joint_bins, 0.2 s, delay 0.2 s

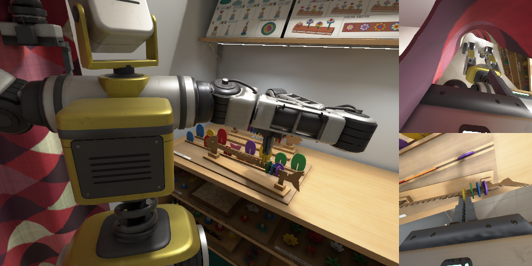R joints 106 120 -107 126 -98 93 64, 211 -474 153, 0 0 -100, -84 -54 0, 3. L joints 17 133 36 130 157 -95 52, 186 212 433, 0 0 -100, 0 -100 0, 110. Torso joints 440. Base. Camera -441 -54 520, 90 -21 -38, -21 -98 3

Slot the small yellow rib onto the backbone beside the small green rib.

132 128 115 126 121 121 128 0 128 128 128 129 128 128 128 255 129 128 128 128
